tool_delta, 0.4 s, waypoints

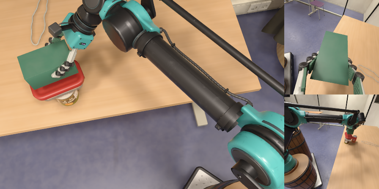R -265 769 389, -64 70 -30, -41 2 91, 74. Camera 1026, -1 94 35, 100 1 0

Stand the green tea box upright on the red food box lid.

R495502512501500499495
